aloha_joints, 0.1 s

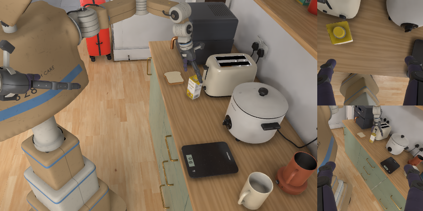R joints 118 53 -72 126 -40 34 -169, 279 -60 540, 2 86 -51, 97 11 22, 126, tips 0 -74 146, 0 74 147. L joints 97 88 -95 91 -74 -6 -118, 357 609 210, 32 9 -94, 83 -52 23, 126, tips 0 75 146, 0 -74 147. Torso joints 677. Camera 786 -351 971, -39 61 -69, 81 58 5
[1.697, 1.539, -1.656, 1.596, -1.291, -0.103, -2.060, 1.00, 0.000, 0.075, 0.146, 0.000, -0.074, 0.147, 2.062, 0.932, -1.264, 2.195, -0.706, 0.597, -2.951, 1.00, 0.000, -0.074, 0.146, 0.000, 0.074, 0.147, 0.677]

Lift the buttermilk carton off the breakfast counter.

[2.172, 1.488, -2.186, 1.567, -1.330, -0.172, -2.018, 1.00, 0.000, 0.075, 0.146, 0.000, -0.074, 0.147, 2.074, 0.932, -1.274, 2.190, -0.700, 0.604, -2.948, 1.00, 0.000, -0.074, 0.146, 0.000, 0.074, 0.147, 0.674]
